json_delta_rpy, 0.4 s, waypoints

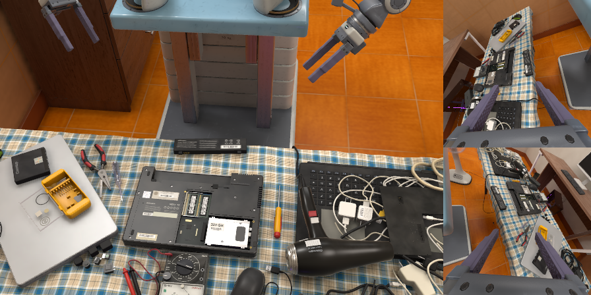R 473 -312 895, 53 54 -66, 85 -40 35, 80. L 516 280 876, 35 -68 -65, -92 -12 -37, 80. Camera 1409 212 1655, -63 -12 -77, -13 99 -4

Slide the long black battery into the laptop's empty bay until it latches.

{"right": {"position": {"x": -0.1, "y": 0.0, "z": 0.1}}, "left": {"position": {"x": 34.7, "y": -135.6, "z": -112.3}, "rotation": {"roll": -3.4, "pitch": 14.3, "yaw": -1.9}}}
